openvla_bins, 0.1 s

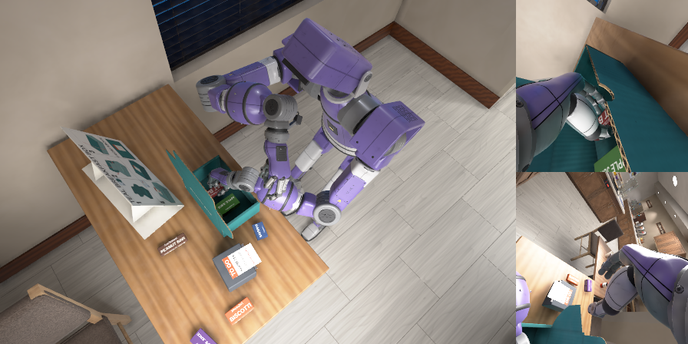R 26 36 992, -42 61 67, 36 79 -49, 57, tips 15 11 124, 23 83 125, 7 83 125, -10 40 66. L -167 65 1385, -41 61 68, 62 73 -29, 31, tips 15 -21 125, 24 -68 126, 6 -65 125, -10 -43 55. Base. Camera 1291, 2 -46 -89

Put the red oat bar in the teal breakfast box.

128 128 128 128 128 128 152 128 128 128 128 128 128 128 128 128 128 128 128 129 125 120 128 128 128 91 127 129 128 128 127 128 128 127 128 128 128 128 128 128 128
